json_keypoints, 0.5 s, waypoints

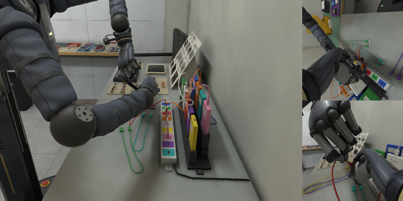R 442 4 874, -17 78 -60, 71 52 47, 0, tips 18 37 106, 19 55 107, 7 45 63, -10 43 56, -22 42 51. L 424 -16 940, 58 -6 -81, 53 78 32, 17, tips 17 -24 106, 17 -70 108, 6 -44 74, -10 -40 65, -21 -39 60. Base. Camera 279 -889 1265, 21 88 -44, 97 -23 1
{"right": {"points": [463.1, -89.6, 946.2, 435.1, -1.2, 869.4, 449.4, 9.2, 878.8], "thumb": [17.6, 36.8, 105.7], "index": [18.8, 55.1, 107.0], "middle": [6.7, 44.8, 62.7], "ring": [-9.7, 42.8, 55.8], "little": [-22.0, 41.7, 50.7]}, "left": {"points": [354.9, -8.7, 1037.6, 434.2, -0.9, 946.0, 414.4, -30.1, 933.9], "thumb": [17.4, -24.2, 106.3], "index": [17.1, -69.6, 107.7], "middle": [6.5, -43.5, 74.2], "ring": [-9.5, -40.5, 65.4], "little": [-20.9, -38.9, 59.6]}, "base": [0.0, 0.0, 0.000]}

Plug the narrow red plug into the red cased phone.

{"right": {"points": [463.1, -89.5, 946.0, 435.0, -1.1, 869.2, 449.2, 9.3, 878.6], "thumb": [18.7, 43.8, 101.8], "index": [20.1, 48.9, 103.1], "middle": [6.7, 44.1, 63.3], "ring": [-9.8, 43.0, 55.8], "little": [-21.3, 40.9, 51.4]}, "left": {"points": [355.9, -0.4, 1003.9, 438.7, 2.0, 915.8, 423.0, -21.2, 905.5], "thumb": [17.4, -28.7, 106.3], "index": [18.2, -62.6, 107.8], "middle": [6.5, -43.3, 73.8], "ring": [-9.5, -40.5, 65.6], "little": [-20.7, -39.5, 59.6]}}
